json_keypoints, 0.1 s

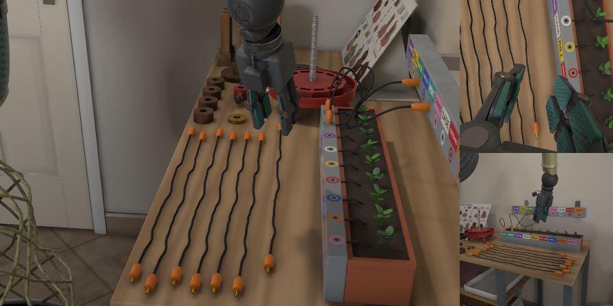R 694 -311 215, 21 28 -94, 80 -60 0, 41. Base. Camera 494 -1295 642, 11 89 -45, 99 -12 0
{"arm": {"points": [668.3, -344.2, 327.1, 669.5, -292.4, 214.7, 718.0, -329.2, 214.8]}, "base": [0.0, 0.0, 0.000]}

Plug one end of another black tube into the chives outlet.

{"arm": {"points": [668.1, -389.7, 317.9, 646.8, -359.0, 199.3, 705.8, -386.0, 199.5]}}
